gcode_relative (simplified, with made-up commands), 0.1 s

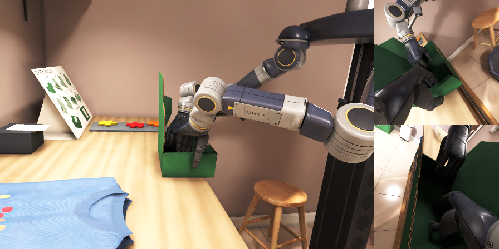R 514 -157 17, -1 -2 -100, 57 82 -2, 26, tips 15 26 124, 21 66 125, 4 68 125, -12 68 121, -27 70 109. L 531 3 52, 8 -1 -100, 15 99 0, 23, tips 15 -28 124, 21 -65 125, 4 -65 125, -12 -66 121, -28 -69 109. Base. Camera 797 677 331, -32 -92 -23, -95 31 7

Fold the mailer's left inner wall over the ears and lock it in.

T1 G91 G1 X0.0 Y0.0 Z0.0 A0.0 B0.0 C0.0 S29.2
T2 G91 G1 X0.7 Y0.1 Z14.6 A-1.4 B0.7 C0.0 S22.7
